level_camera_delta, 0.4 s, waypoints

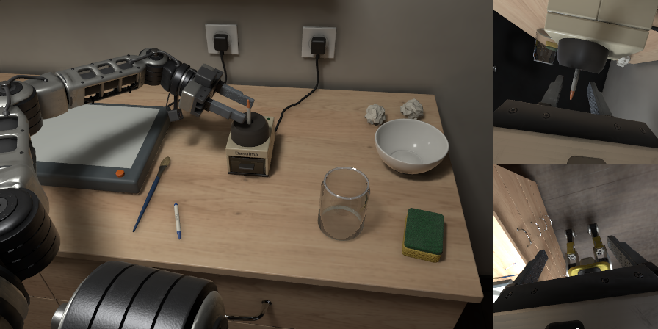R -54 402 96, 0 100 0, -16 0 -99, 110. L -31 561 770, 89 34 -30, 32 0 95, 45. Camera 705, -3 68 73, 100 4 0

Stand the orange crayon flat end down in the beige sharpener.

R500500500 L463477513500500500500
